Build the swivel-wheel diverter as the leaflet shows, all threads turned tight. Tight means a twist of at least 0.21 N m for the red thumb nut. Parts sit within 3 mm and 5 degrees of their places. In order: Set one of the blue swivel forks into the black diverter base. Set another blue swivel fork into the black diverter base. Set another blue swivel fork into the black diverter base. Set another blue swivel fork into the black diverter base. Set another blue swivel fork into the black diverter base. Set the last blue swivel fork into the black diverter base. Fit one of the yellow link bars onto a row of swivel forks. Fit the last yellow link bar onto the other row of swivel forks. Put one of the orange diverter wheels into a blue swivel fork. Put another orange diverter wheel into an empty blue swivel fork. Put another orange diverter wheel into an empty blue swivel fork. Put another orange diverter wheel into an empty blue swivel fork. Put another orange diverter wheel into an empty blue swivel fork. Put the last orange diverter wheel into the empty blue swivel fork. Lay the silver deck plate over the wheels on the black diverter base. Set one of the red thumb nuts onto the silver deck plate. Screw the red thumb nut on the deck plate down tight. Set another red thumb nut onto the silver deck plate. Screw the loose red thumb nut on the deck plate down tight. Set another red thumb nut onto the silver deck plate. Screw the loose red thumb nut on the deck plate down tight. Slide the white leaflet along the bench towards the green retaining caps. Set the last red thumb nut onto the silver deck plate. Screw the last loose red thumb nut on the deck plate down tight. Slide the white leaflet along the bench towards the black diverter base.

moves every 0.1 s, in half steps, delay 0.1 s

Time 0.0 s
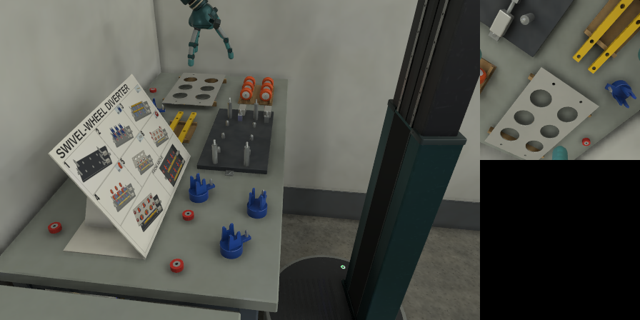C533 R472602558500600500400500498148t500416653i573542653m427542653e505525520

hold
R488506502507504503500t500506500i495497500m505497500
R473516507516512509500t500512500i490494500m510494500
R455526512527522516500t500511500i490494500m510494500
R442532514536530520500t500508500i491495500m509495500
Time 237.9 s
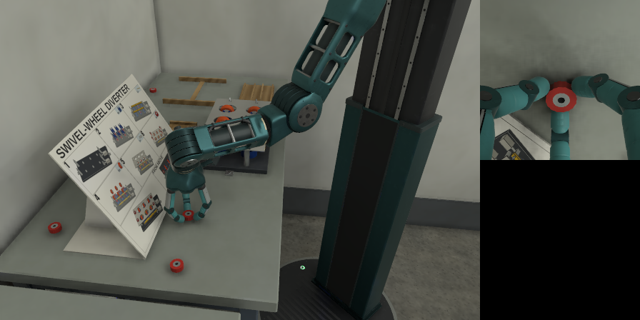C533 R470659423500600500523500403024t500480653i518511652m482510653e533593435

hold
Rt500509496i488493494m513492493
hold
R500498500
R500496500
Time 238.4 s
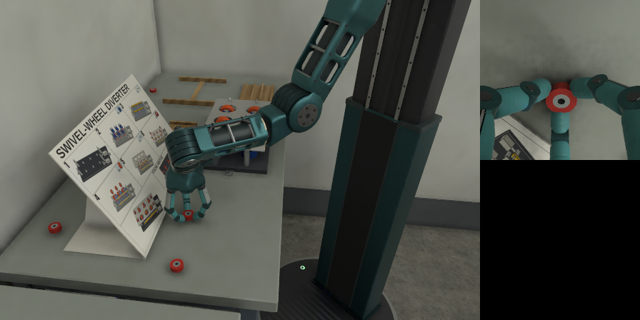C533 R470659423500600500523500403022t500481652i517510651m483510652e533593435

R500486500
R500468500
R503444508
R507422519
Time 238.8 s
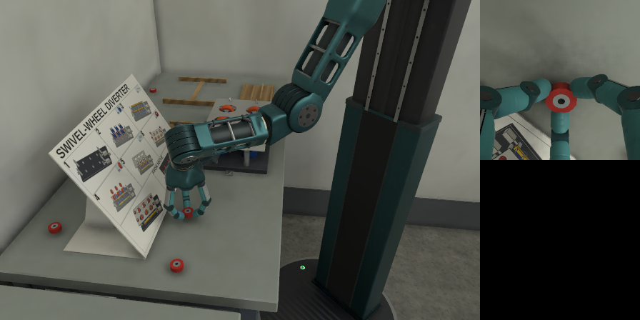C533 R470656423500600500523500403022t500481652i517510651m483510652e533593435

R515416540500498502500t500510495m514491492
R523426563499498506500t500511495i486492493m516490491
R531446584t500513493i484491491m518489489
R533466596502500498500t500514493i483490490m519489488
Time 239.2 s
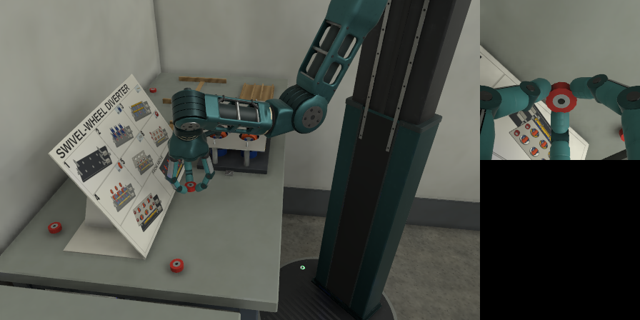C533 R473640430497600499524500403022t500481652i517510651m483510652e538596440

R536482601501500494500m519489489
R536490601501500494500
R536490601
R534488602
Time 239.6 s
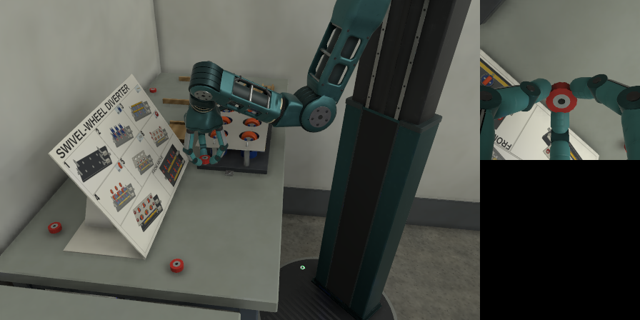C533 R480634451500600499524499403021t500482651i517510651m483510652e545599448

R536488601t500512495i485491492m517490491
R536490601t500513494i483490491m519489489
R536490601t500511495i486492493m516490491
R535490599t500509496i489494495m513492493
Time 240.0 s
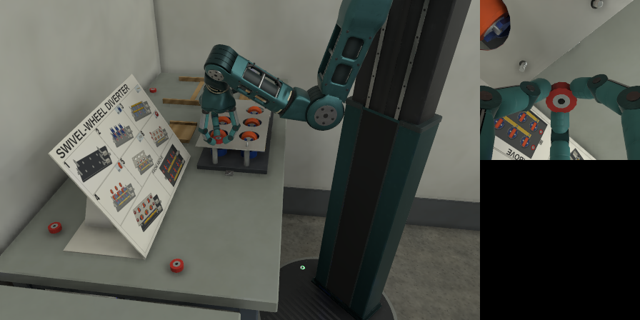C533 R488632473500600499524499403022t500482652i517510651m483510652e552601454

R535488599t500511495i487493493m515491492
R536488601t500512494i484491491m517490490
R536488601t500511495i486492493m515491492
R536488601t500512494i485491492m517490490
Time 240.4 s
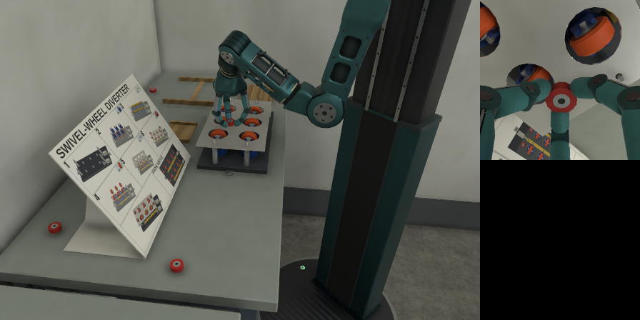C533 R495630494500600499524499403022t500482651i517510651m483510652e555602458

R536488601t500510495i487493493m515491492
R534488602t500512494i485491492m517490490
R535488599t500514494i483490491m519489489
R535488599502498500500t500512494i485491492m517490490
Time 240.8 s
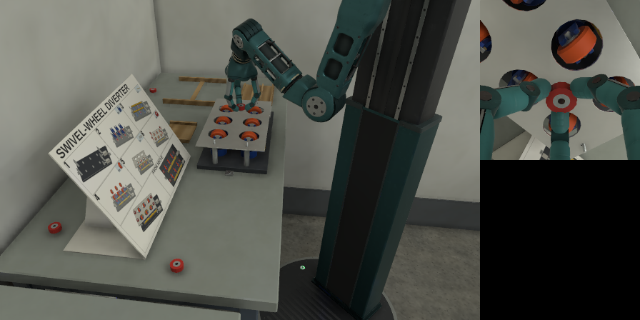C533 R503627516500600499524499403022t500482651i517510651m483510652e554601465

R535490599t500514494i483490491m519489489
R536490601
R535490598
R532494590
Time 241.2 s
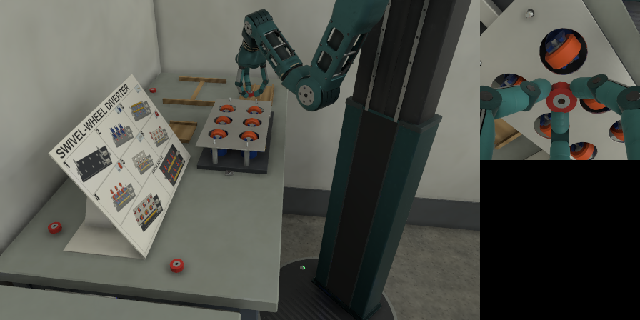C533 R510625537500600499525499403021t500482652i517510651m483510652e551598475

R524506567
R512518536t500512494i485491492m517490490
R504522513t500513493i483490490m519489489
R502518502t500509496i488494495m513492493
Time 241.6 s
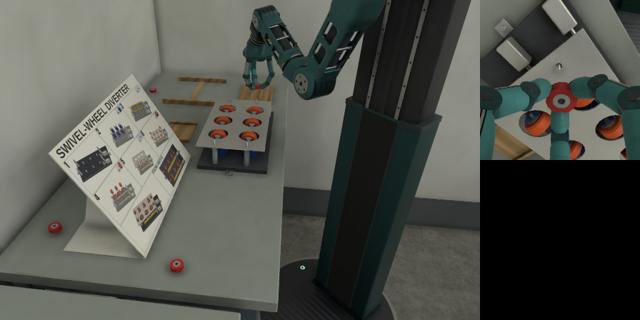C533 R516626552500600499525499403022t500482652i517510651m483510652e551595483

R500510498
R500504498
Ri488493494
hold
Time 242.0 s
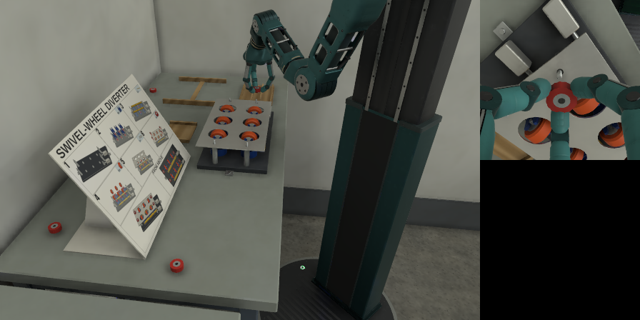C533 R516629552500600500525500403022t500481652i517510652m483510652e551596482

hold
R498518500
R498534502
R498538502
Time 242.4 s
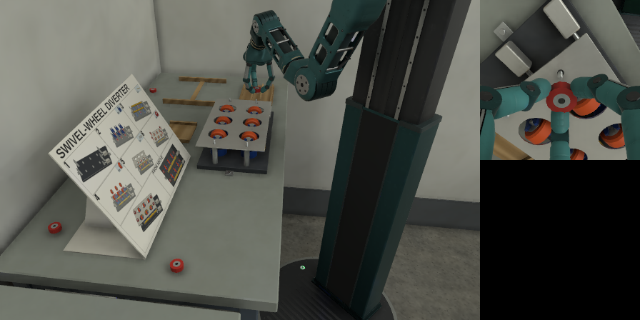C533 R515630552500600500525500403022t500481652i517510652m483510652e551596482

R500528502
R500524500
R500522500
R500514498
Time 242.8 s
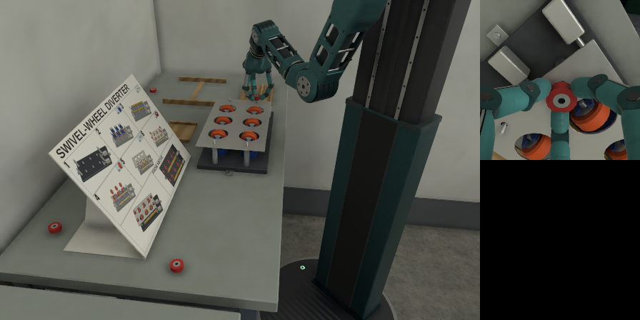C533 R515637553500600500525500403022t500481652i517510652m483510652e552597481

hold
Rt500511495i486492493m515491492
Rt500512494i484491491m517490490
R500502500500502500500t500513494i483491491
R500502500500512502500t500511495i486492493m515491492
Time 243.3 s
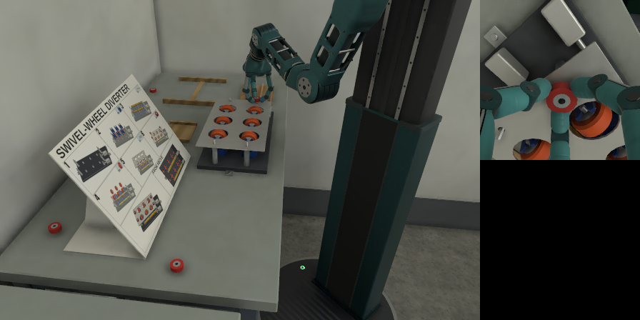C533 R515638552500600500525500403022t500482652i517510652m483510652e552597480

R500502500500528500500t500510495i487493493m514492492
R500502498500558500500t500509496i488493494m513492493
R500502498500586500500
R498504498500602500500i487493494m514492493
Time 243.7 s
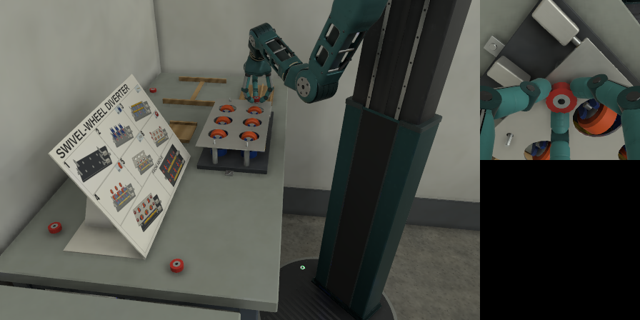C533 R516638552500600500504500400022t500481652i517510651m483510652e551596481

R498502498498604500500t500510495i487493493
R498502498498606500500
R498502500500598498500
R496502501500564498500t500512494i485492492m516490491
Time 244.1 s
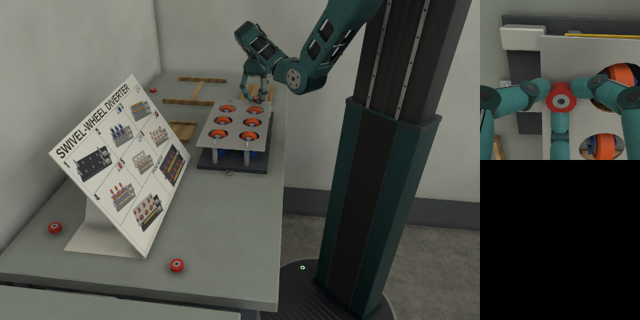C533 R516638552499600500435499424022t500481651i517510651m483510652e544592487

Rt500514493i482490490m519489489
Ri481489490m519488489
Rt500515493i480489489m520488488
Rt500512495i485491492m516491492
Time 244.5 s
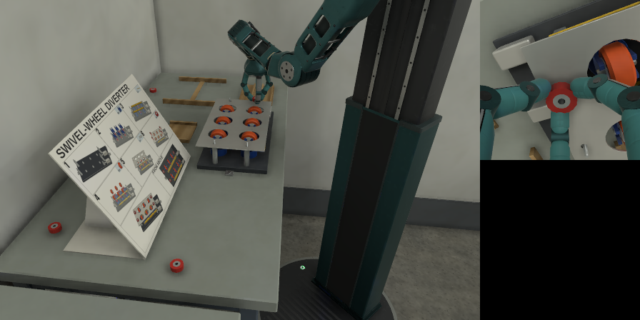C533 R516638552500600500417500445021t500482651i517510651m483510651e541589490

Rt500504499i495497498m505497498
Rt500499500i501500500m499500500
Rt500499500m499501500
Ri501500500
hold
R498500500
R498496498500496500500
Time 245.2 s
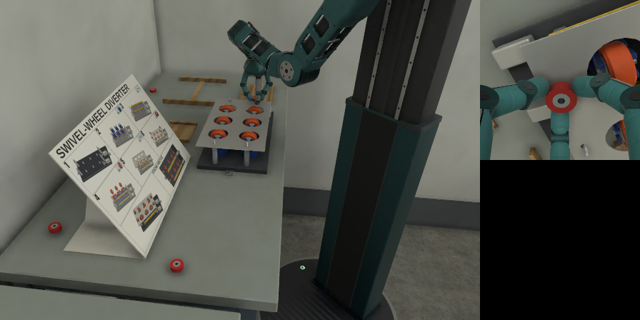C533 R516639552500600500417500445026t500479652i519511652m482510652e541589490

R498488498500492500500t500501499
R500478498500480500500i499499499
R500468500500470500500
R500476500500478500500
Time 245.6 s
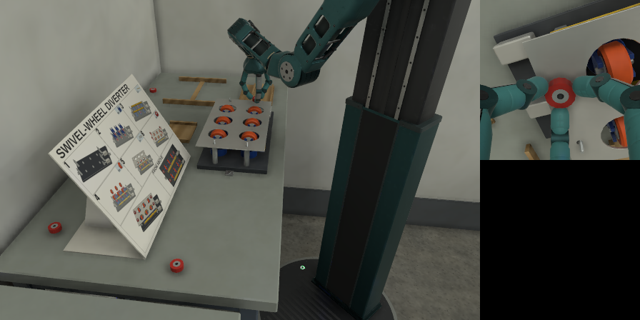C533 R515636552500600500421500439026t500478652i519511652m482510652e541590490

Rt500499500i500500501m499501500
Rt500498501i501501501m498501501
Rt500497501
Ri501501501
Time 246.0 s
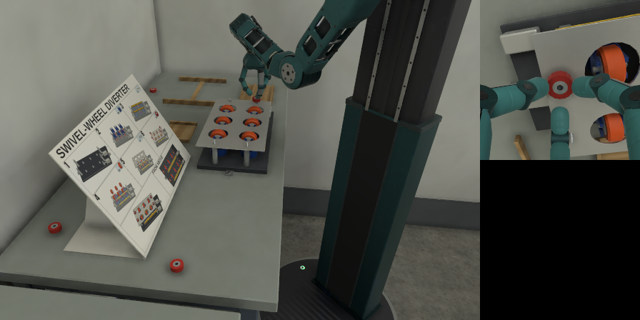C533 R515633552500600500427500431026t500479651i519511652m481511652e542590489

hold
R500500498500478500500t500505500i496498500m504497500
R500500498500440500500t500510501i491495500m509495500
R502500500500412500500t500507498i490494496m510494496
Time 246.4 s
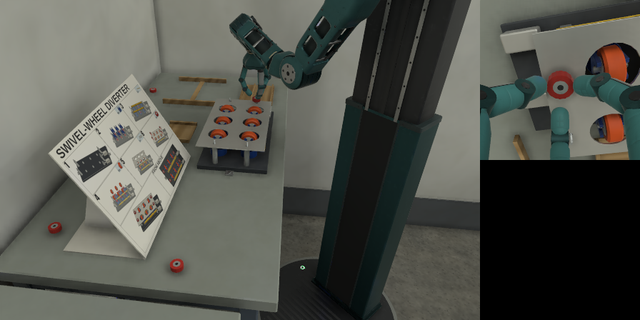C533 R515633552500600500431500427027t500478652i519511653m481511652e542591488

R502500500500402500500t500501500i499499500m501499500
R502500500502402502500t500502501i498499501m501499501
R500500500502402502500t500511495i487493493m513493493
R500500502502424500500t500501500i500500501m501500500
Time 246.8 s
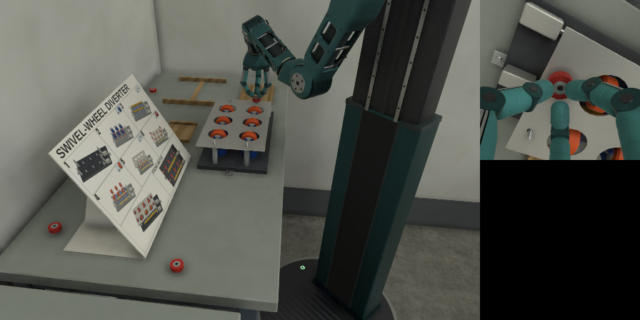C533 R515633552500600499491499400014t500484652i513508652m487507652e549595482

R500500502500460500500t500504499i496497498m505497498
Rt500505498i493496496m507496496
Rt500501500i498499500m501499500
Rt500496502i504502503m495503503
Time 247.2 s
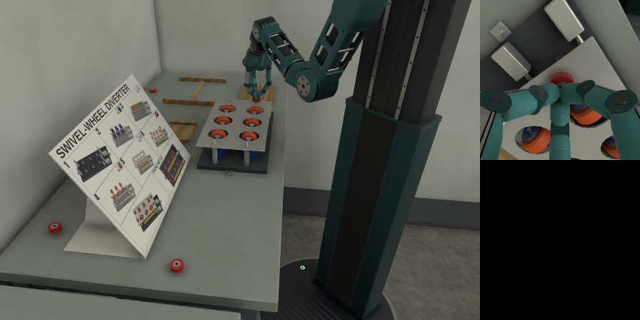C533 R515633552500600500527500404000t500491650i507504650m493504650e552596481

R502508500
R502522500m497502502
R502526498500526500500
R502522498500570500500
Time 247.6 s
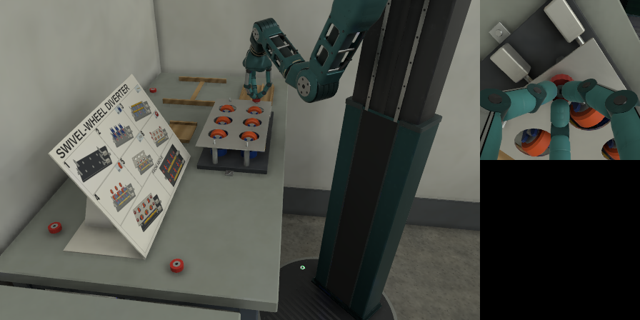C533 R515634552500600500526500404007t500487652i510506652m490506652e552596481

R500522498498602498500i502501501
R498522500498614498500
R498522500498616498500i504502502m498501502
R498520500498618498500
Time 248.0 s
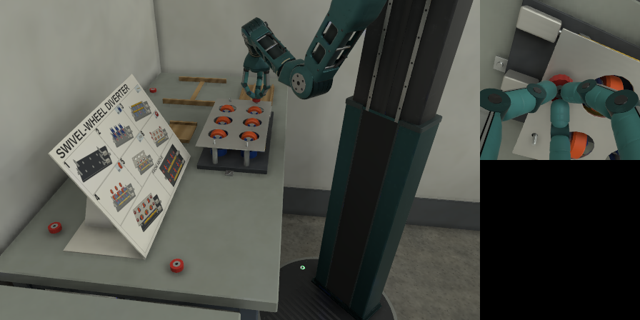C533 R516635552499600501465500406006t500487652i509505651m490506651e547594484

R498512500498592498500i504503503
R498498500497548496500m497502503
R498492500498490498500i505503504
R498492498500434500500i505503503
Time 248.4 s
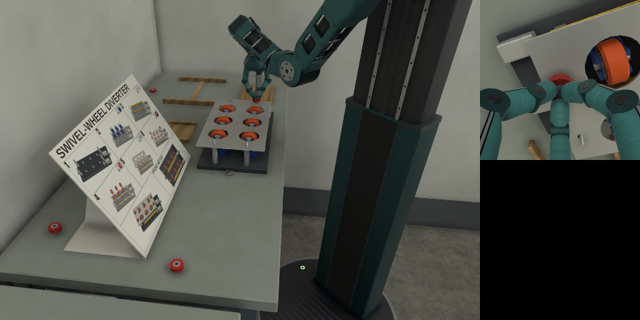C533 R516635552499600500417500444007t500487652i510506652m490506652e540589491

R501496496500398500500i501501501
R503498495502386500500m501500499
R504498499502386500500i498499499
R502500502500386500500i498499498
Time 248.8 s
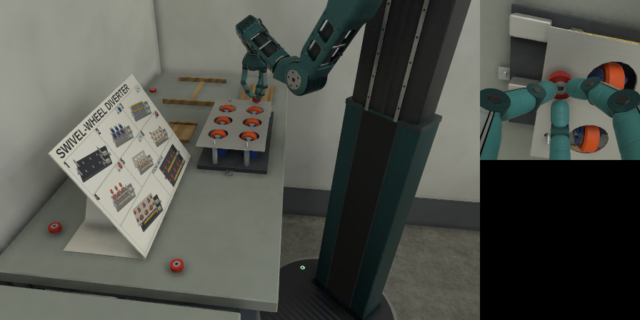C533 R515634552500600499466499406012t500487652i514508654m488507654e546594484

R500508502500410500500
R500522502502454500500i499499499
R500524500500512500500
R502522498498568500500
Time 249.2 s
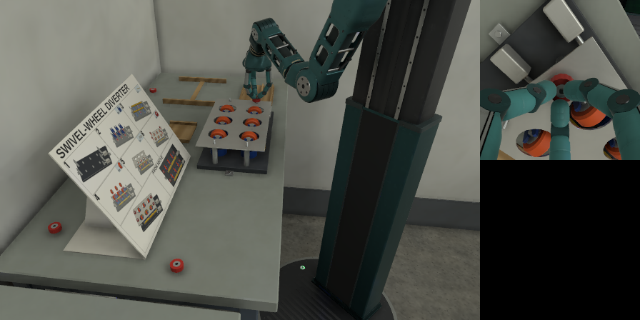C533 R515635552500600500526500403009t500487652i511506652m489506652e552596481

R502522498498604500500
R500522500498616498500i502501502
R500522500497618496500m499501502
R498522498497618496500t500503499i499499500m502499500
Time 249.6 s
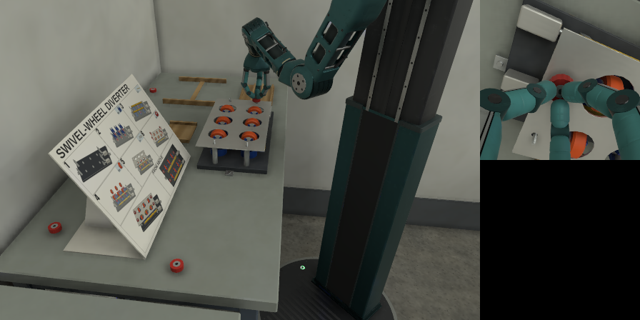C533 R515635552498600500466500406007t500487652i510506651m490506651e547594484

R498512498500594498500t500507497i493496497m507496497
R500498498500550498500t500511494i489494493m511493493
R500490498498492498500t500510495i491495494m509495494
R497490496498434498500t500498501i505503503m495503503
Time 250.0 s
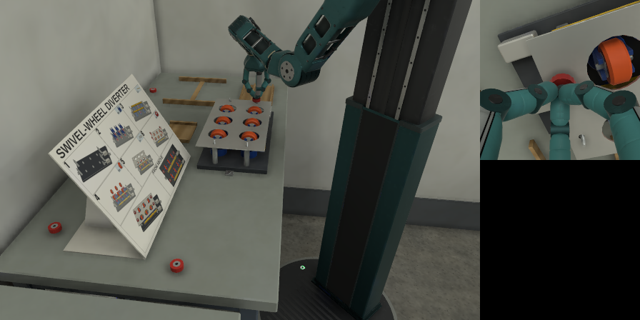C533 R516635553499600501418500443001t500489651i506504649m494504650e541589490

R501494494500400498500
R503496493502388500500
R504498499502386502500
R503502504500384500500
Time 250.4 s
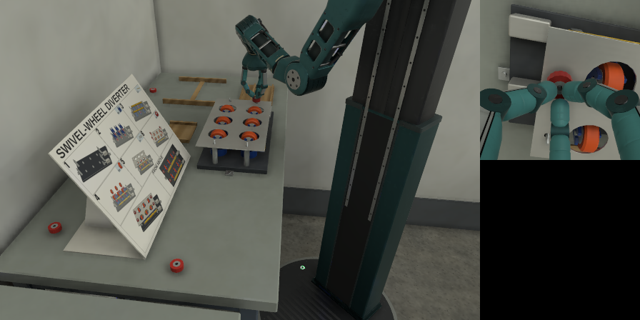C533 R515633552500600499465499406008t500487652i510506652m489506652e546594484

R501510504502410500500
R500522500502454500500
R500524498500512500500
R501522496498568500500
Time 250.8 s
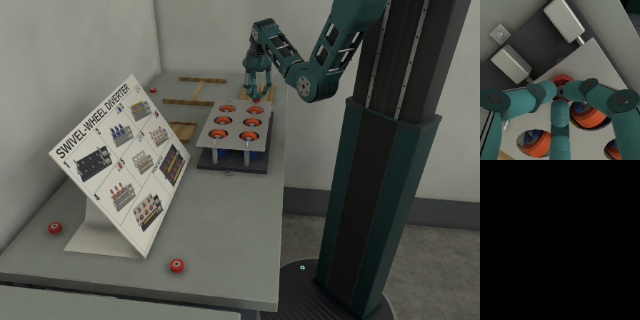C533 R515635553500600501526501403009t500487652i511506652m489506652e552597481

R501522496496604501500
R500522498496616499500
R500522498497618496500i502501502
R498522498497618496500m498501502
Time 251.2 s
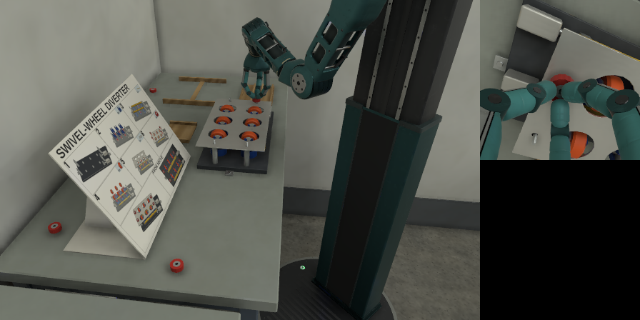C533 R515635552498600500466500406007t500487652i510505651m490506651e547594484

R500512498500594498500i503502503
R498498498500550498500m497502503
R498492498497492496500i504502503
R498492498498434498500i504502503
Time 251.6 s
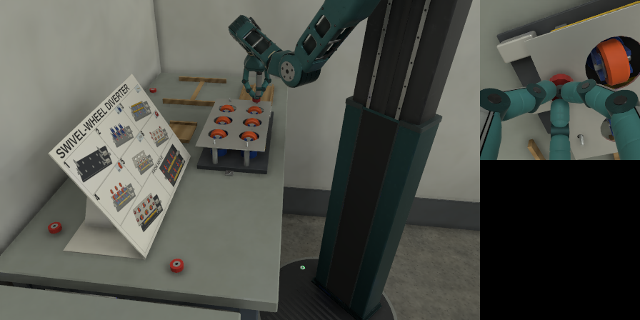C533 R515635552499600501418499443007t500487652i509505652m490506652e541589490

R502496498500400500500i501500500m500500499
R506496497502388500500i499499499
R506498497502386500500m501499499
R502500502502386500500
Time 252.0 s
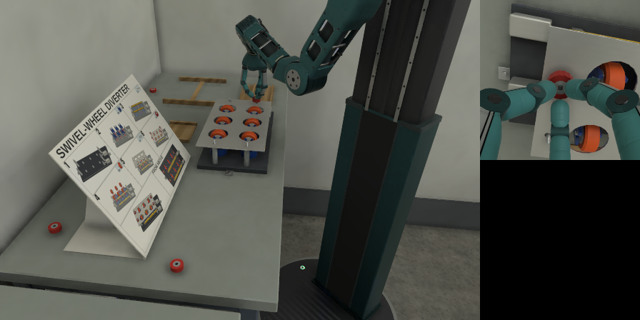C533 R515634552500600499465499406010t500487653i512507653m488507653e546594484

R499510504502410500500
R500524502500454500500
R500526498500512500500
R501524496498568500500
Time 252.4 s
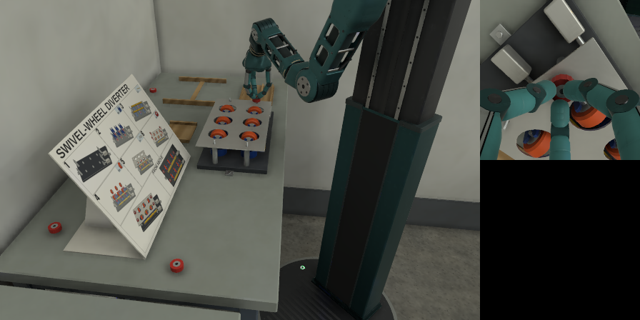C533 R515634553500600500526500403009t500487653i511506652m489506652e552596481

R502524498496604501500
R500522498496616499500
R498522498497618496500
R498522498499618496500i503501502
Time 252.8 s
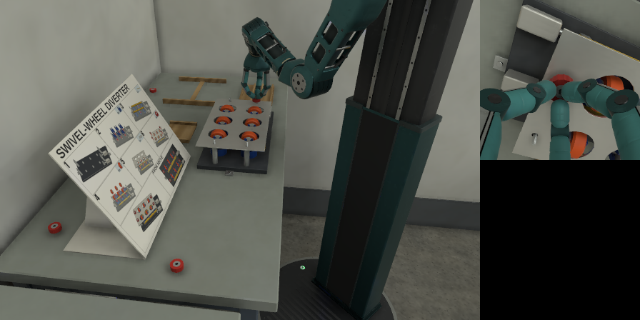C533 R515635552498600500466499406007t500487653i509505651m489506651e547594484

R500512498500594498500t500501500m499501502
R500498498500550498500
R500492498498492498500i504502503m498501503
R500492498500434498500
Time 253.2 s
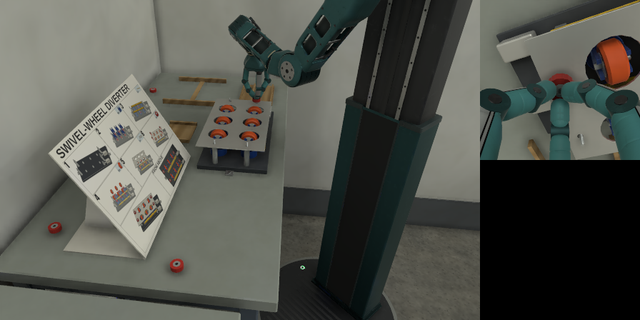C533 R515635552499600500418499443007t500487653i510506652m490506652e541589490

R502496498500400498500i501500500m499500500
R504498497502388500500i499499499
R504498499502386500500m501500499
R502500500500386500500
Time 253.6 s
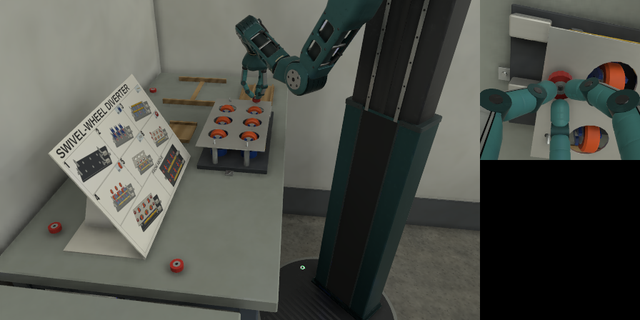C533 R515634552500600499465499406010t500487653i512507653m488507653e546594484

R500508502500410500500
R500522502502454502500
R500526500500512502500
R502524498498568500500
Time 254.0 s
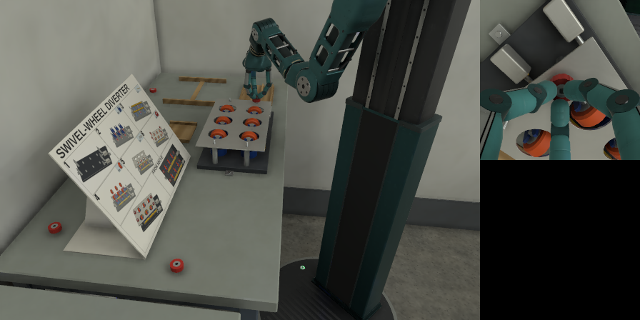C533 R515635552500600500526501403008t500488653i511506652m489506652e552597481

R502524498496604499500
R500522500497616496500
R498522500497618496500i502501502m498501501
R500522498497618496500t500499500i503501502m498501502
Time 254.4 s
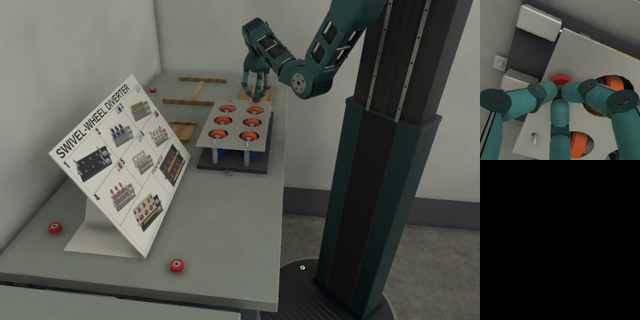C533 R515635552498600500466500406006t500488652i509505651m490506651e547594484

R500520500500594498500
R500520500499550496500i503502503m497502502
Ri504502503
Rm497502503
